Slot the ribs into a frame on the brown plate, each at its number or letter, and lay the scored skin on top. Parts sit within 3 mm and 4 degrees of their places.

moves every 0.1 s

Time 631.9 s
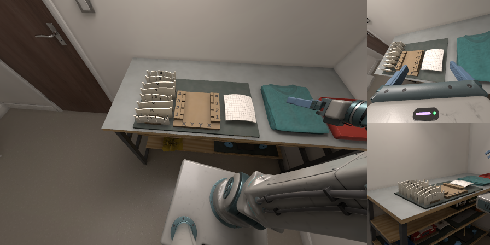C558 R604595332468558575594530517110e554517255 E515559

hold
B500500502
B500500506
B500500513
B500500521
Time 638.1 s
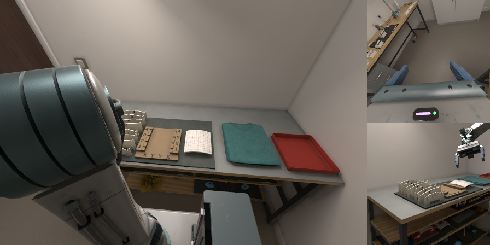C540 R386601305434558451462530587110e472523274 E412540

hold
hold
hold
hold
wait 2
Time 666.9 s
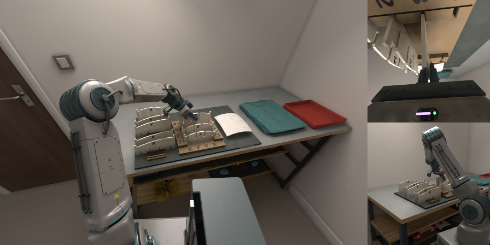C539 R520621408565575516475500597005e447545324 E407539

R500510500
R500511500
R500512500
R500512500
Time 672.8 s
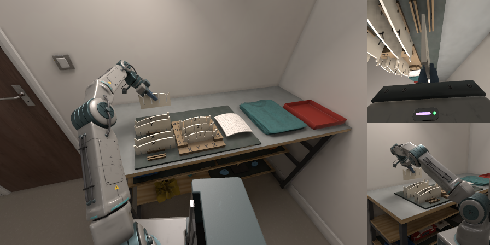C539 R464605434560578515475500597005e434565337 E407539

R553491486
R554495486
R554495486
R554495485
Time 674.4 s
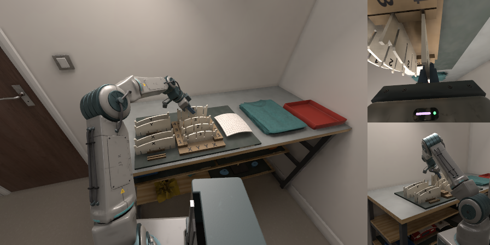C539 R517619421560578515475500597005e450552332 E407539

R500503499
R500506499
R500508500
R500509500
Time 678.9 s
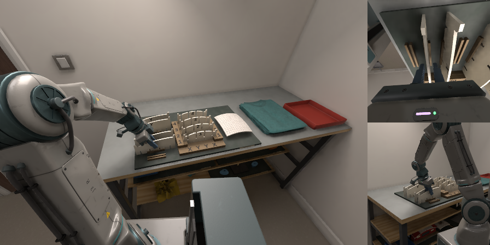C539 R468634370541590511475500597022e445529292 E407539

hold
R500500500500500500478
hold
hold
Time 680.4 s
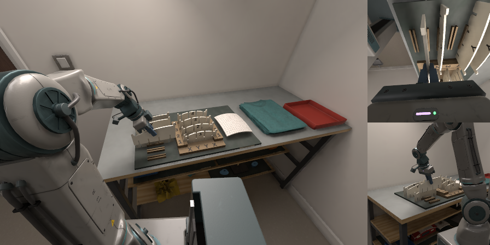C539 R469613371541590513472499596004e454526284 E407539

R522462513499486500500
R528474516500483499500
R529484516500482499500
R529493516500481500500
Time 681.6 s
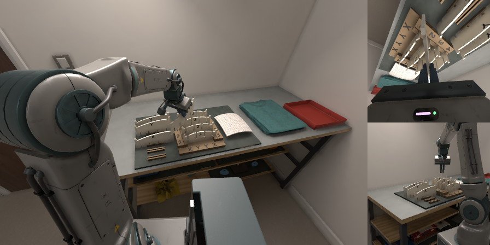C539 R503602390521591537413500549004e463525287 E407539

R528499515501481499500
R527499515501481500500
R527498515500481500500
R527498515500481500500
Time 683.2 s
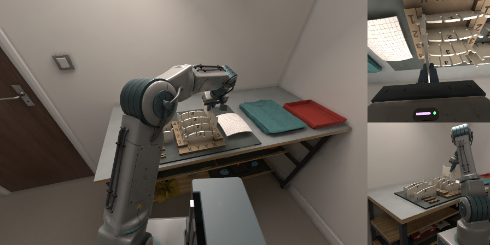C539 R536605408490590541403500476004e484540317 E407539

hold
R499503500
R499506500
R499509500
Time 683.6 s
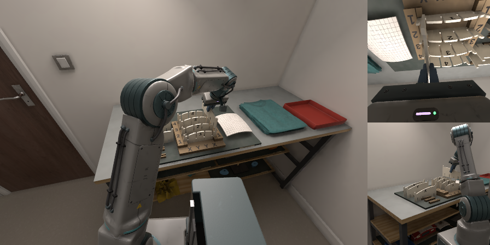C539 R536607408490590541403500476004e484540317 E407539

R499510500
R499513500
R500517500
R500521500500499500500
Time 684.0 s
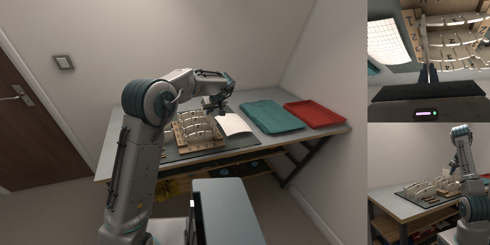C539 R535612408490590542403500476004e485540318 E407539

R500525499
R500524500
R500520500
R500517500
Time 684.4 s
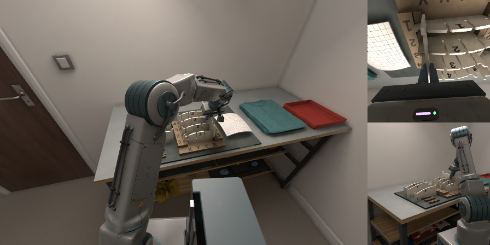C539 R535621408490590542403500475004e486542320 E407539

R500515500
R500514500
R500513500
R500514501
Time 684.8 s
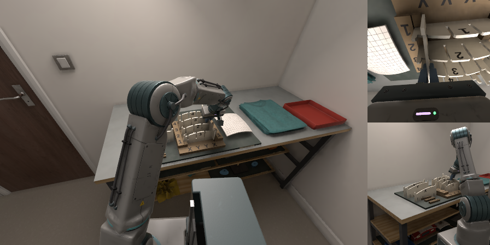C539 R536626408490590542403500475004e486543321 E407539

R500512502
R499509503
hold
hold
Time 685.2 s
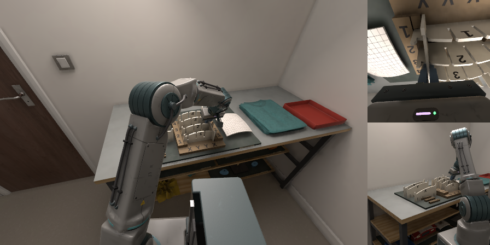C539 R535628408489590541403500475004e487543322 E407539

hold
R500501502500500500518
hold
R500501501
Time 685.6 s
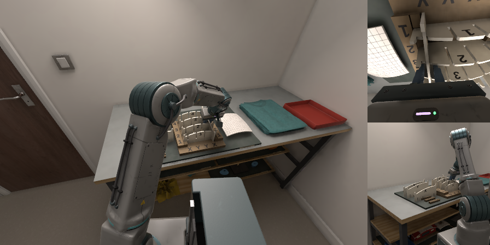C539 R535628408490591541403500475022e487544322 E407539

hold
R500499499
R500494498
R501488496500501500500
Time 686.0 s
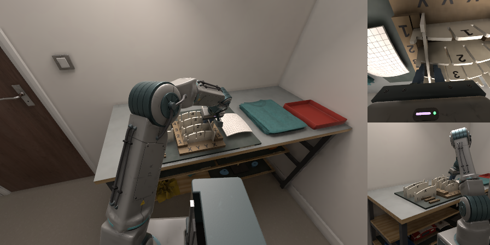C539 R535628408490591541403500475022e486543322 E407539

R501478497499504500500
R500473500497508500500
R499477502495512501500
R499487502494516501500
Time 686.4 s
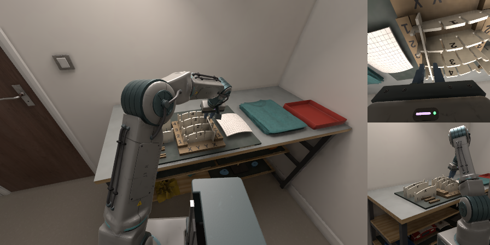C539 R536618407494592538401499488022e483542321 E407539

R500494502493518501500
R499496502493518501500
R499497502493518501500
R498498502493518501500
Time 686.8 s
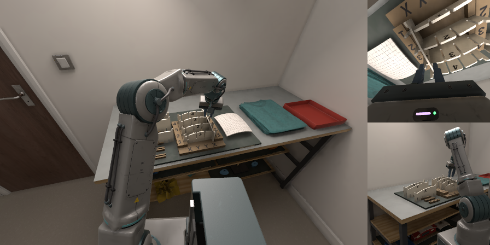C539 R535616408502596529401497514022e479544324 E407539

R498498502493518501500
R499497502493518502500
R499497502493518502500
R498497502493518501500
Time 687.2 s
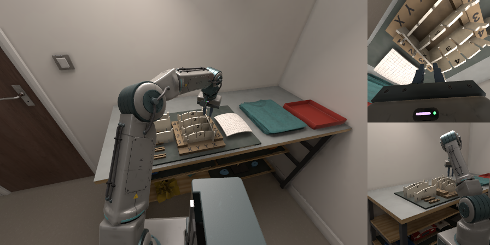C539 R534615409506598518408498540022e476548329 E407539

R498497502493518501500
R499498501493518501500
R499498501493518501500
R497497502493518501500
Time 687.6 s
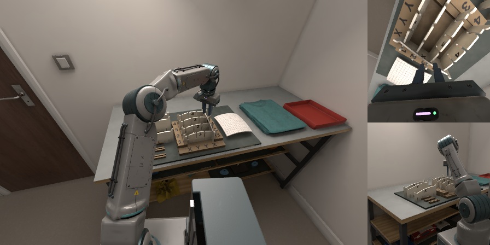C539 R534614410508599507421502562022e475553335 E407539

R497497502493518501500
R498497501493518502500
R498497501493518502500
R498497502493518501500
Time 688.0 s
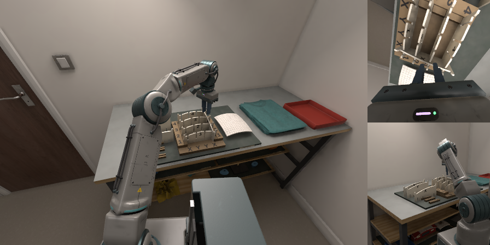C539 R533612410506600495440508579022e478560341 E407539

R497502502493516501500
R498506501494514501500
R499510500497509501500
R499512500499504500500
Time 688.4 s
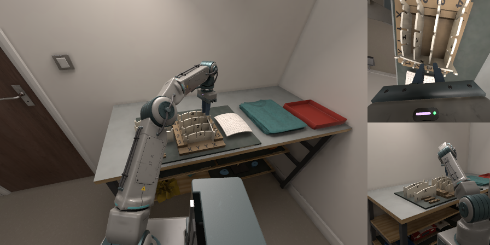C539 R532615411504599487454513588022e482567345 E407539

R499508500500501500500
hold
hold
hold
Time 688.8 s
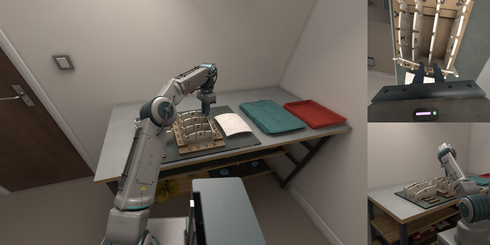C539 R532617411504599487455513588022e481567345 E407539

R499500500500500500540
R500500500500500500540
R500500499500500500540
hold
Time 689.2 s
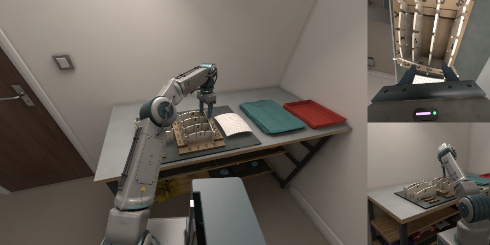C539 R532617411504599487455513588066e481567345 E407539

R500500500
R500503500
R500507500
R499509501
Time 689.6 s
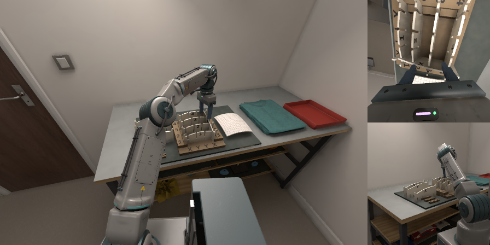C539 R532618411504599487455513588066e481567345 E407539

R499509502501500501500
R499508503
R499506503
R499506503
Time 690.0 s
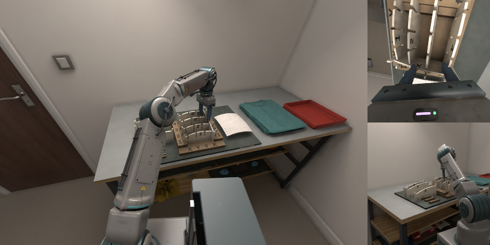C539 R531621412503599488454512588066e481568346 E407539

R500507501
R500508501
R500510502
R499510502
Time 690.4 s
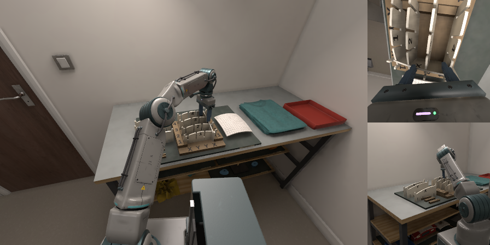C539 R532623412503599488455512588067e481569347 E407539

R499509501
R500506501
R500500500
R500492498
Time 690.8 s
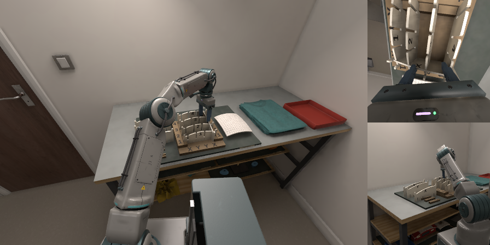C539 R532623412504599487455513588066e481569347 E407539

R500483497
R501481496
R501486497
hold
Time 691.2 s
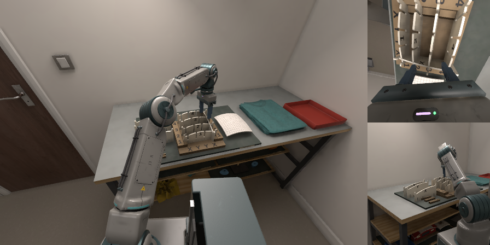C539 R532617411503599488454512588066e481567345 E407539

R500497499
hold
R500500500
R500499500500500500460
R500495500500500500460
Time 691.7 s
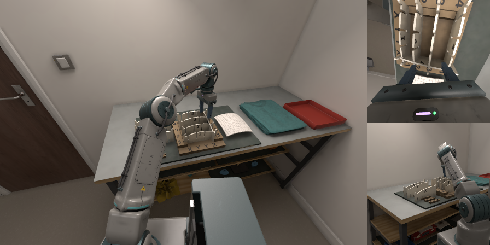C539 R532616411503599488454512588052e482567345 E407539

R499488500500500499460
R492478500501501498485
R482473499502502496500
R466478498505503492500
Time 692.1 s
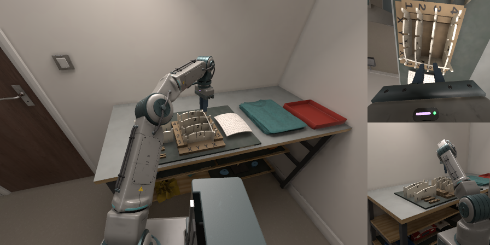C539 R527608410507599490457512589022e479563343 E407539

R452489497507504489500
R444495497508504488500e432470474
R445497497507505488500
R447497497507505487500
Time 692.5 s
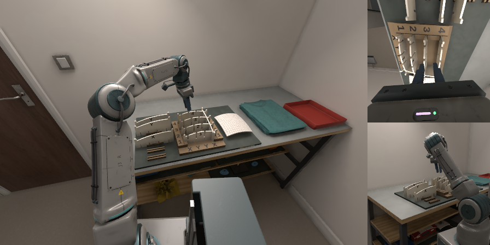C539 R505605409523597500464509593022e454552332 E407539

R446497496508505487500
R445497496508505488500
R446500497508505488500
R451510498507504489500
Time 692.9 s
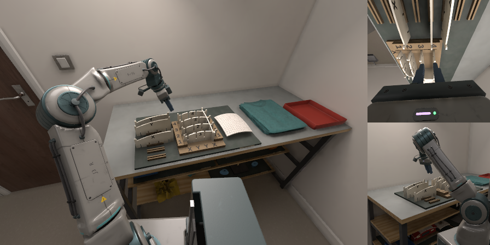C539 R483605408540591509472503596022e433548320 E407539

R456521497506503490500
R469534498504503493500
R481541499502502496500
R493543499501501498500
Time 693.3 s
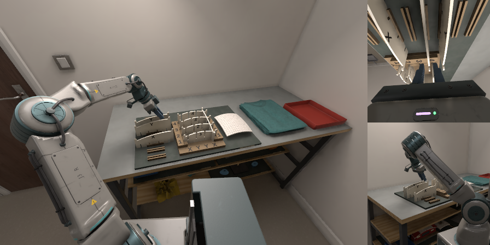C539 R472619407548587512475500597022e419553316 E407539

R498538499
R499528500
R500518501
R500509500
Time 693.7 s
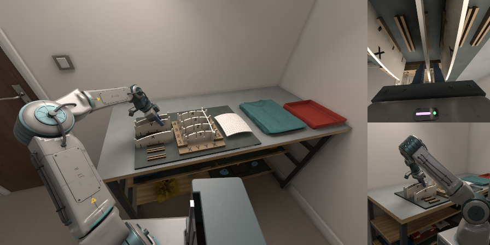C539 R472630407549586513475500597022e416557318 E407539

hold
hold
hold
R500500500500500500478
hold
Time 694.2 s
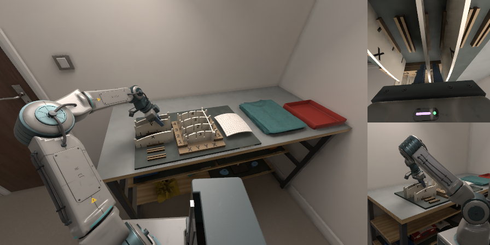C539 R472630407548587513475500597004e416557318 E407539

hold
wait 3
R500497500
R500492500
R500483500
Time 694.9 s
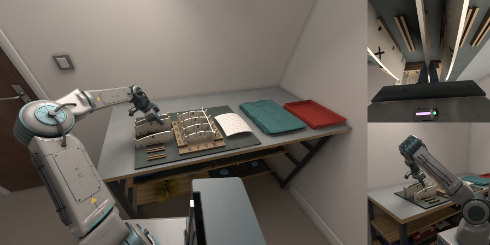C539 R472629407549587513475500597004e417557318 E407539

R500473500
R501462500
R502452500500499500500
R506450501500495500500e512485491
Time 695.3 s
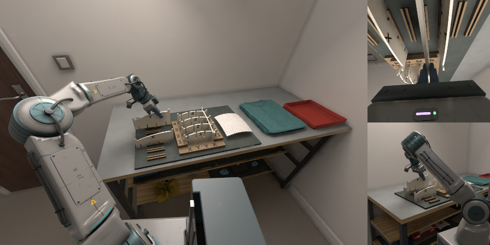C539 R472614407548587513475499597004e420552315 E407539

R513454503500489500500
R519464504500484500500
R522476505500482500500
R521486505500482499500
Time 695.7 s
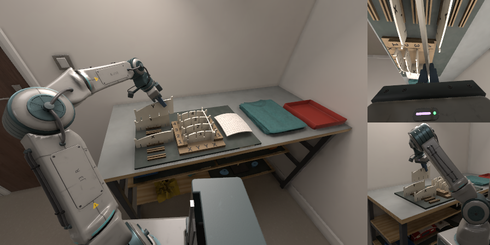C539 R478599408545587522456500590004e428544311 E407539

R520491506500482499500
R521494505500481500500
R522497505500481500500
R521498505500481500500
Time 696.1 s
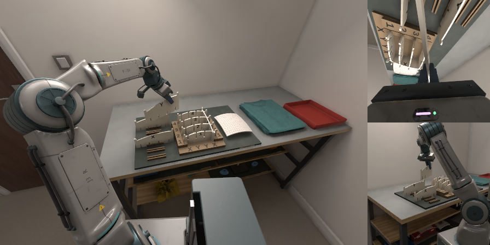C539 R487596411538586533434500575004e438538308 E407539

R520499505500482500500
R520499504500482501500
R520499504500482501500
R520498504500481500500
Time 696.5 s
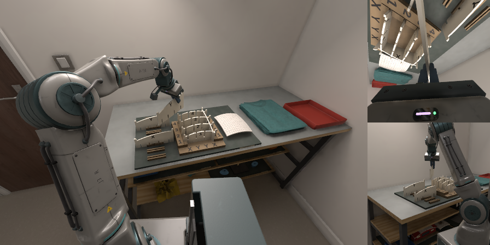C539 R495596413528587541417500556004e449534306 E407539

R520498504500481500500
R520499504501481500500
R520498504501481500500
R520498504500481500500
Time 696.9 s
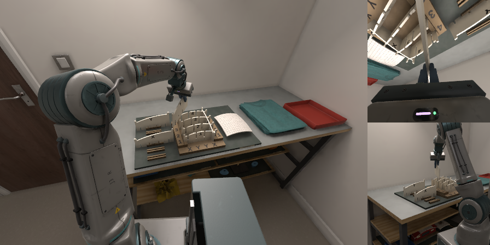C539 R504595414516586548405500531004e459532307 E407539

R520498504500482500500
R520499504500482500500
R520499503500481500500
R520499503500481500500
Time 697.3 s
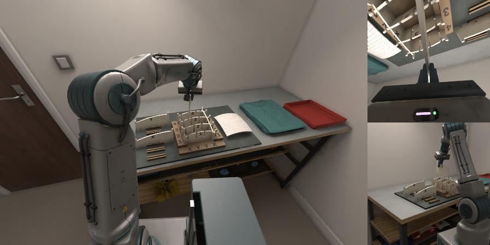C539 R512595416503587550400500506004e468534310 E407539

R520499503500481500500
R518502502500483500500
R516507502500485500500
R511510502501489500500
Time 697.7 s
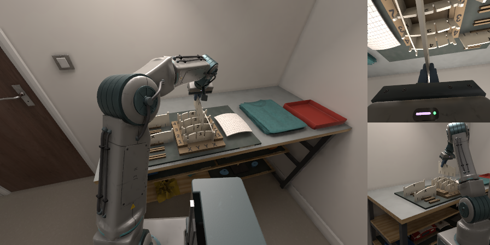C539 R519595417492587549401500484004e476537315 E407539

R506512501500494500500
R502510500500497500500
hold
hold
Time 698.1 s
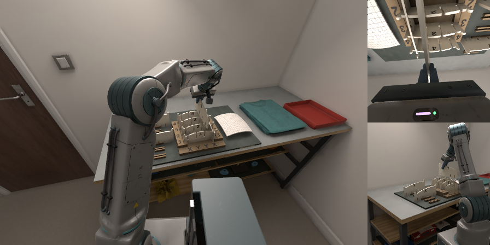C539 R521599417488587548403500475004e479538317 E407539

hold
hold
hold
R500503500
R500507500
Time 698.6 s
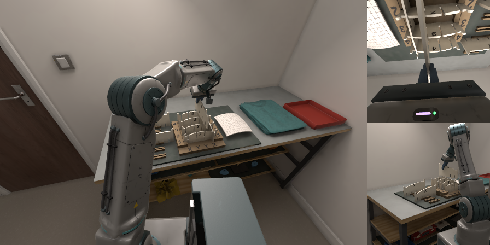C539 R521600418488587548403500475004e479538317 E407539

R500510500
R500512499
R500515499
R500520500
